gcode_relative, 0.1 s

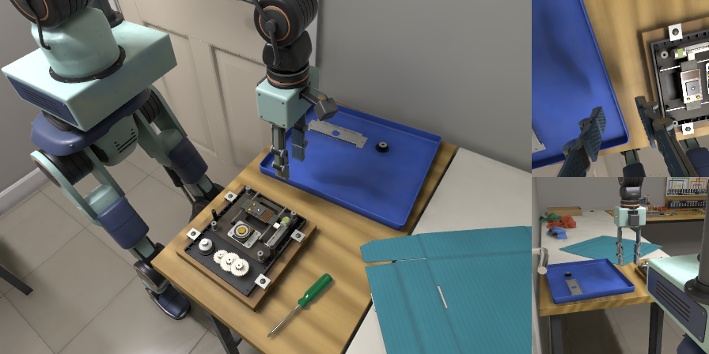R 460 67 92, 1 1 -100, -3 -100 -1, 45. Base. Camera 701 -335 585, -39 52 -75, 84 54 -6

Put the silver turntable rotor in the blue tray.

G91 G1 X-0.7 Y-23.0 Z0.0 A-0.3 B-0.3 C-0.8 S44.9
